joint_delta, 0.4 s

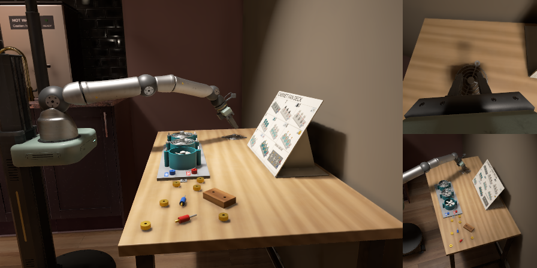R joints -15 78 28 29 -43 44 25, 844 301 68, 55 11 -83, 19 -98 0, 33. Torso joints 533. Camera 559 -1179 374, 7 97 -23, 100 -7 -2

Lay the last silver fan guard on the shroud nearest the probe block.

R497524483507493464517500
